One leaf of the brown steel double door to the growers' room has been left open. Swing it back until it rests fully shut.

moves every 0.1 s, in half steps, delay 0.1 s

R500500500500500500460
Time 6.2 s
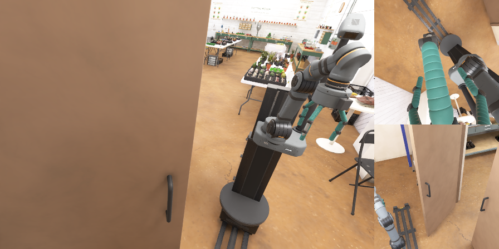C531 R631590397500600500409500542128e636552445

R484510497506500508460
R458526490515500519460
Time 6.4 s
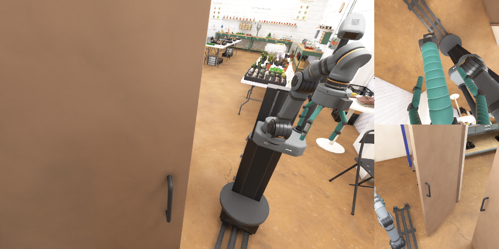C531 R631591397499600500409499542124e636552445

R442536484522500527460
R438534486522500530460e517510454
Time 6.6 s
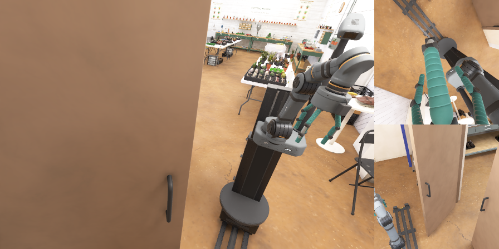C531 R625594396491599507410488541109e636552442

R441528488522498530460e520510456
R444522491522496530460
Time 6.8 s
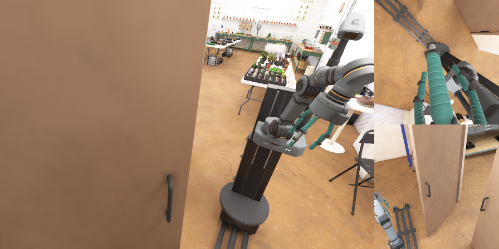C531 R619598394480597515412475540090e638554436

R444518488522494530460
R445514487522494530460
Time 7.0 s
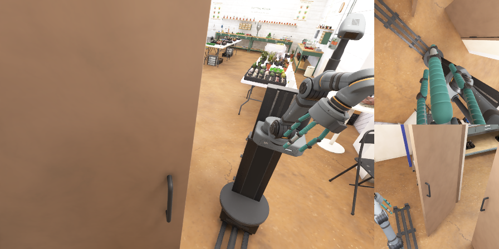C531 R613600393469592523414463536072e639555432

R449510485521492531460
R454504486521492531460
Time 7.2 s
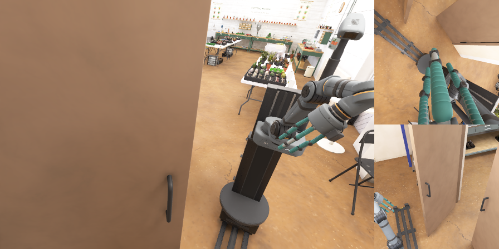C531 R607602392459586530418451530054e640557427

R456500483522490530460
R456498480523490528460
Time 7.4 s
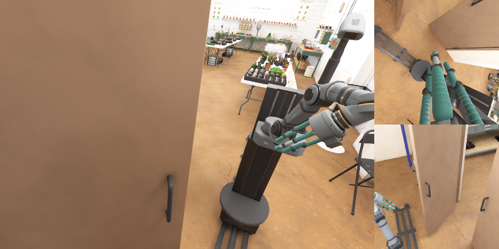C531 R602602390449578535424440523036e641558423

R459498477522488530500
R463494476520488528500
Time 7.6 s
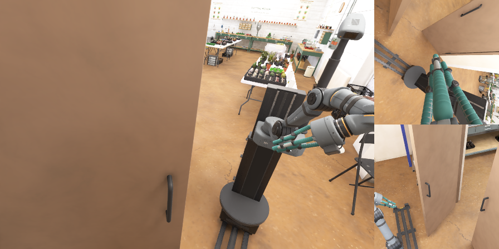C531 R597602388440569540430430515018e643561418

R468490472522486527500
R471488469522486527500
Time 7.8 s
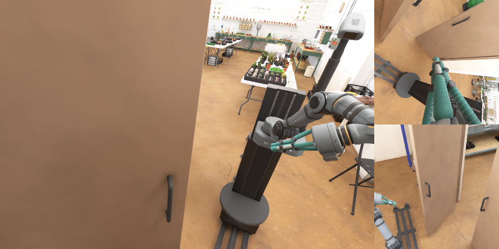C531 R593601385431559542437422506002e644563414

R480492474516488522500
hold
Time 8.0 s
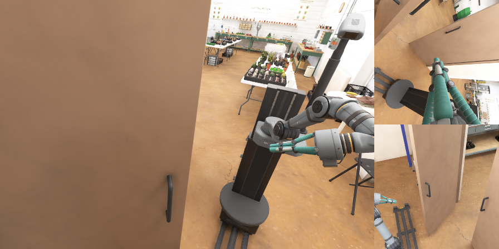C531 R590600382424549543445417496002e646566411

R498498499
hold
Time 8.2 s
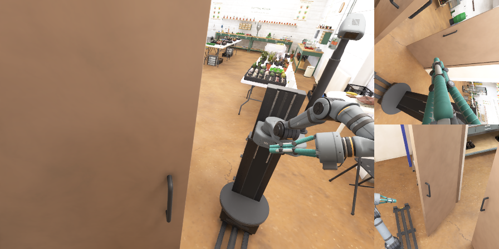C531 R590600381422546542447415494002e647566409

hold
B503500499
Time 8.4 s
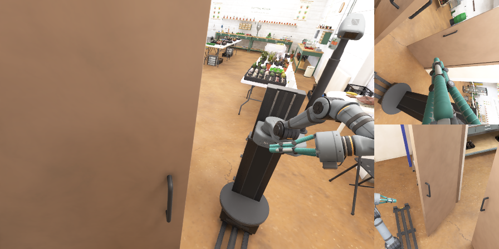C531 R590600381422547542447415495002e647566410

B509500495
B518500490
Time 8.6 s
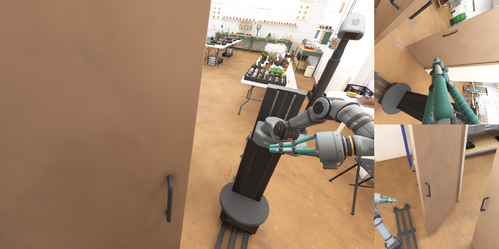C531 R590600381422546542447415495002e646566409

B528500485
B537500480
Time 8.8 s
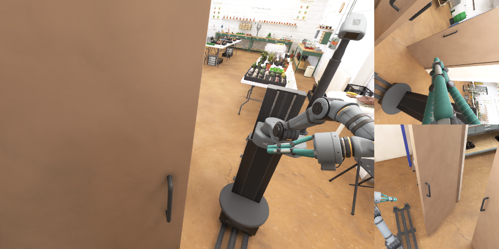C531 R586599378423547543447415496002e644566407

B544501476
B551502473
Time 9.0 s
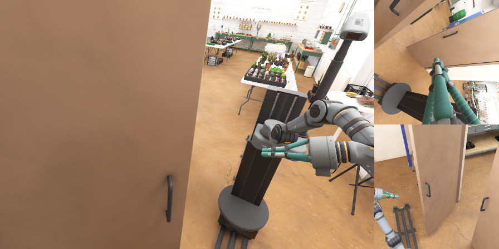C531 R577600373424547546447416497002e637566400

B557503470
B562505467
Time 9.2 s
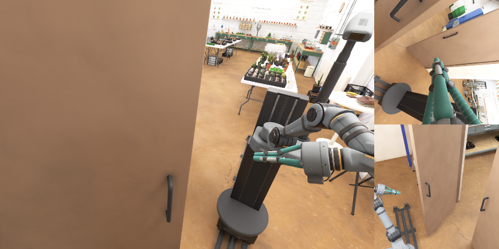C531 R568600366426547549447416500002e629566391

B566507465
B567509464
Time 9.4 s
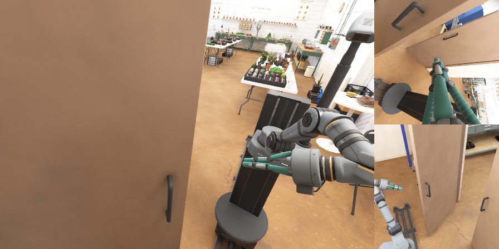C531 R556600357429547552446416503002e619566380

B568511463
B567512463
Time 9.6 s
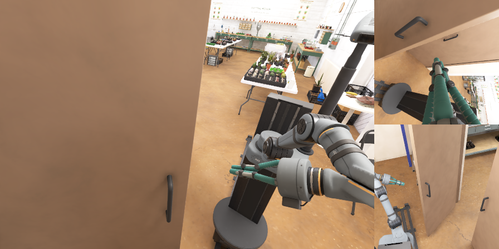C531 R543600348432547557447416505002e607566368

B566514464
B563516466
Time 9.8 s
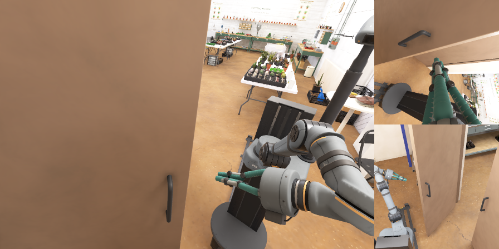C531 R531600340435547560447416508002e595566356

B558516468
B551515471
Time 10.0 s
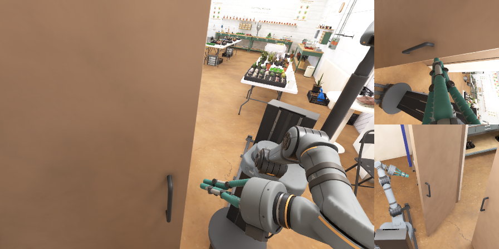C531 R519600332438547564447416511002e585566345

B545515474
B539514478
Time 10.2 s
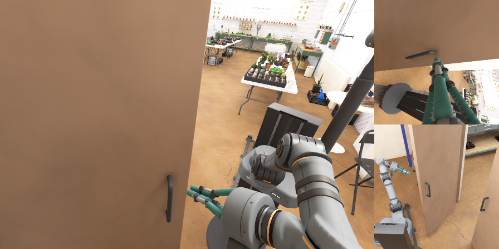C531 R510600327441547566448416513002e575566336

B531511482
B523508487
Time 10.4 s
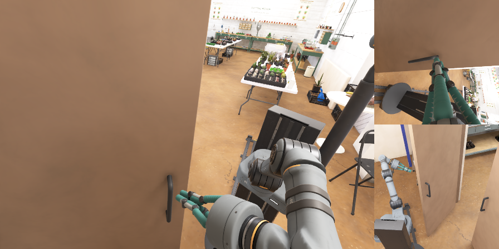C531 R504600323443547568448416515002e569566329

B514506492
hold
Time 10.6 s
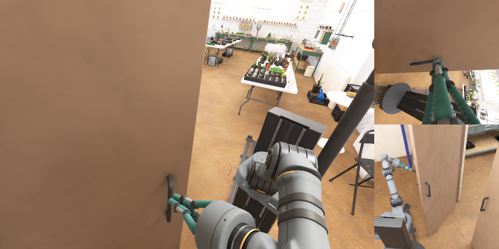C531 R500600320445547569449416516002e564566325

hold
hold
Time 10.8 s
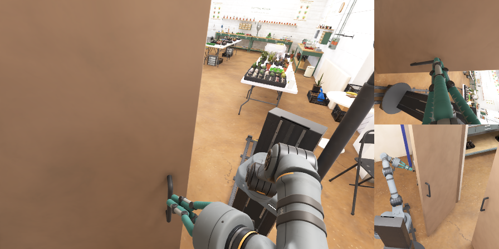C531 R500600320445547569449416516002e563566324

hold
hold
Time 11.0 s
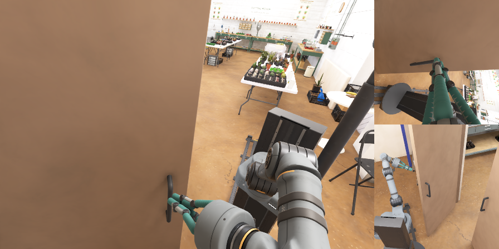C531 R500600321444547569449416516002e563566324

hold
hold
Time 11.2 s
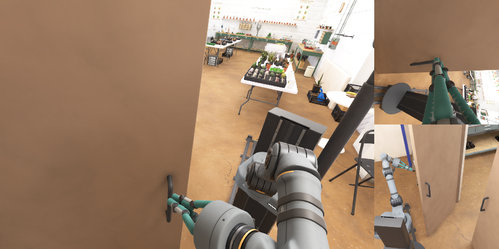C531 R500600320445547569449416516002e563566324

hold
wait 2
R470500519510504504500
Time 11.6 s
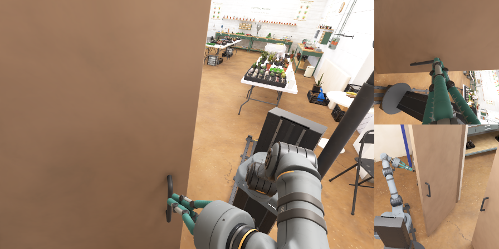C531 R500600320445547569449416516002e563566324

R439500540517510507500
R420502561523514510500
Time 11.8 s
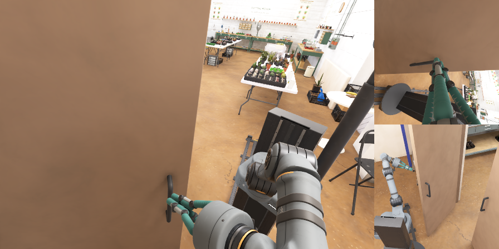C531 R498600322445544571450415514002e562567324

R422500570526516512500
R435496581531514514500
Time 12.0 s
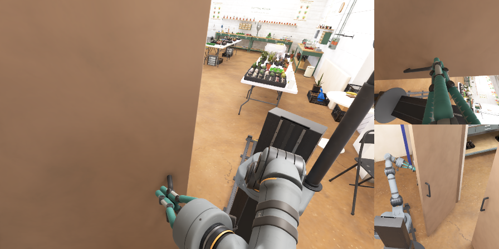C531 R489600328448536577453412510002e556570323

R448494587529514512500
R460496585525514511500
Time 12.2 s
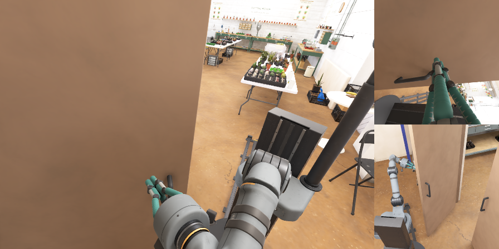C531 R482600336451524584458409502002e550573324

R473498577521512510500
R486498562513506506500
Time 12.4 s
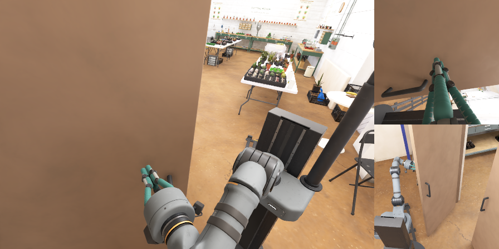C531 R477599346455514588462407495002e545573326

R492498552506500502500
R492498557502496501500
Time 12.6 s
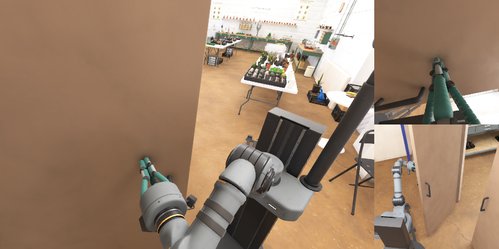C531 R475599352456507590465407490002e543573329

R488498572500496500500
R480498589498494499500
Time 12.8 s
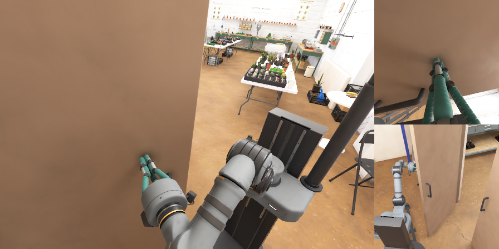C531 R474599356454506589466407488002e543570333

R477500599497492500500e494462580
R472500605497490500500
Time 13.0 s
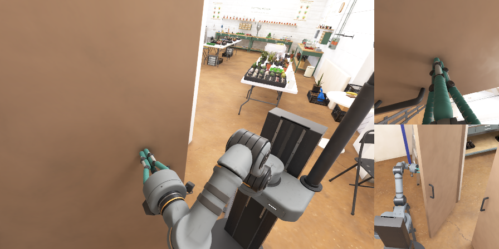C531 R472599364451505587466407487002e543566339

R466500609496490499500
R463500609497490500500
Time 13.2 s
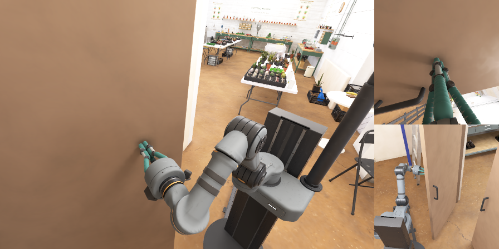C531 R469599375447505584467407485002e542562348

R460500606497490500500
R457500601498488499500
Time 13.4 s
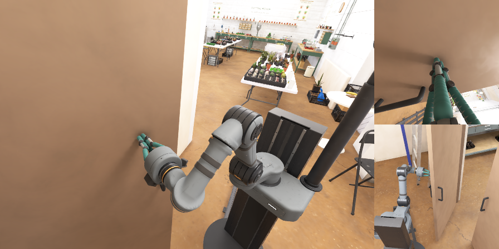C531 R465599386443506582468407485002e542559357

R451500598497488500500
R445500596499488502500
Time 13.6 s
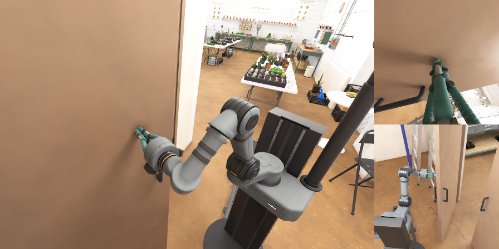C531 R460599396439506579468407483002e542557365

R443500596499488502500
R438500592497486500500
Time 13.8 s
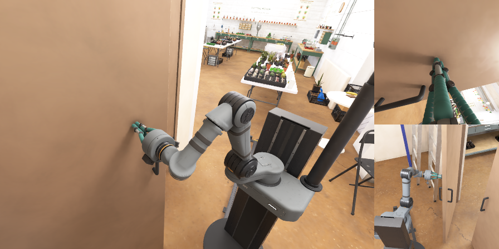C531 R454599406436506576470406482002e540556373

R437500591498486499500
R432498587500486500500
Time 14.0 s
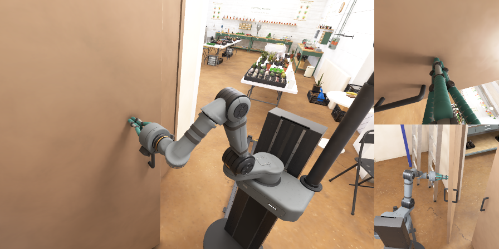C531 R448599415432506573471406481002e539556380

R429498584499486502500
R425498580499486502500
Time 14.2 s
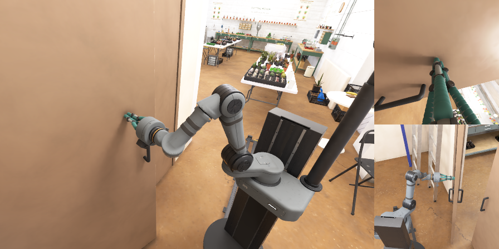C531 R441599424428506569472406479002e537556387

R422498578499486502500
R419498575499486502500
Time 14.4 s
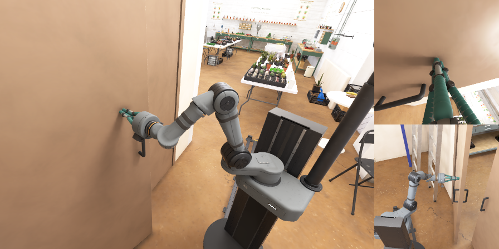C531 R433599433425507565473406479002e533557394

R417498571499486502500
R418498564500486500500
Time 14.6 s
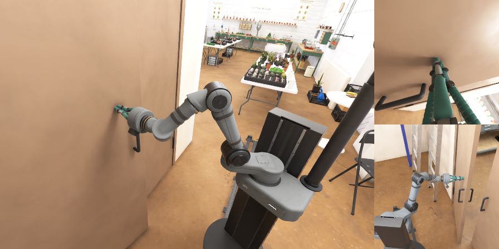C531 R424599440422506562475406478002e529559400

R420498558500486500500
R428498549499486502500
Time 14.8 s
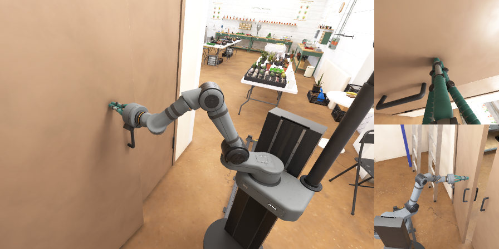C531 R415599447419507558475406477002e525561405

R436496540499488502500
R442496529502490501500
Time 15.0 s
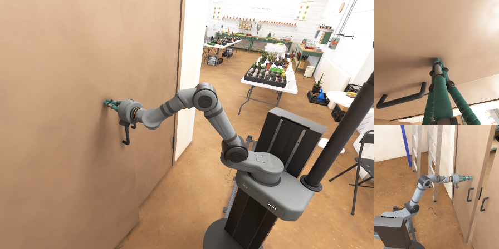C531 R407600453416507555476406476002e521565410

R451496523502490501500
R459496517
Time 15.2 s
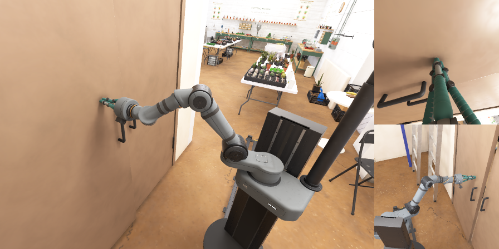C531 R401600457415507552477406476002e517568414

R468496515499494502500
R475494510499494502500
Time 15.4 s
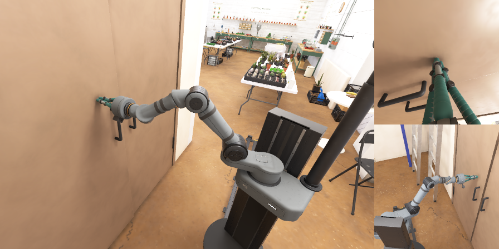C531 R397600459413507550478406475002e515570416

R481496507
hold
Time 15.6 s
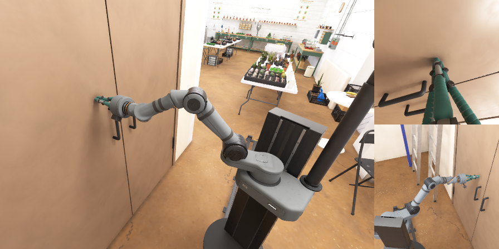C531 R394600460412507548479405475002e513572418

R490498502
R490498502502500501500
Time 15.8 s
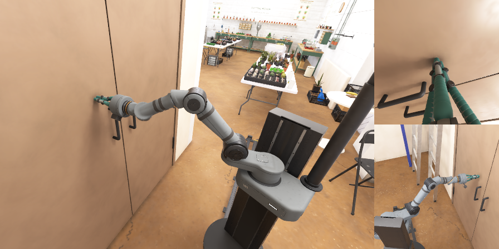C531 R394599460412507547479405475002e513572418

hold
hold
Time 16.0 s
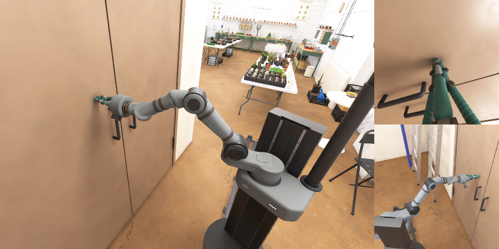C531 R394599460412507547479405475002e513572418

R509498492500504500540
R531498482500508500540
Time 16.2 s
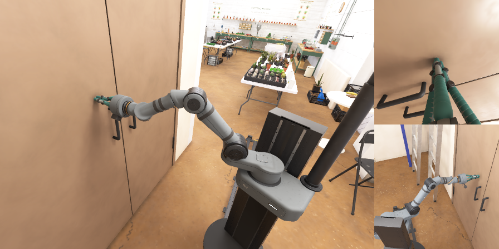C531 R394599460412507547479406475002e513572418

R559500463500512500540
R578496454502514501540
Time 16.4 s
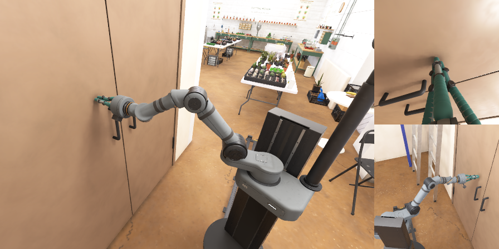C531 R397600459413507549478406475008e515570416

R584498446501514498540
R581502446501514498540
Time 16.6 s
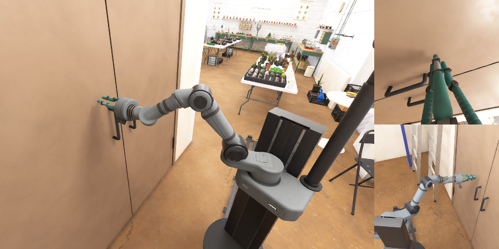C531 R405599454415506553478405476025e520566412

R574502445501514498540
R566500449501514498540
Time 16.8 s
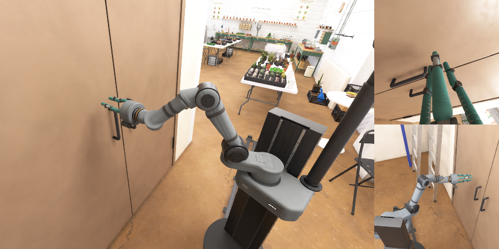C531 R414599448418506556476406476042e525562407

R551500460500512500540
R535500472500508500540
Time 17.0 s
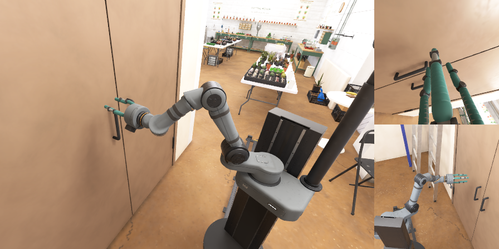C531 R421599443420506560475406477060e528559402

R517500486500504500540
R504500495500502500540
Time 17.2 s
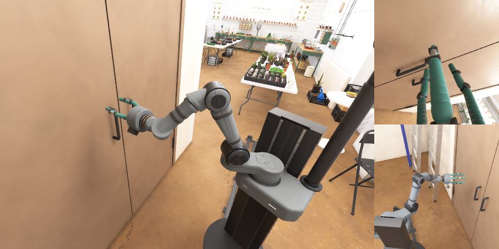C531 R425599439422506562475406478078e530558399

R500500500500502500540
hold
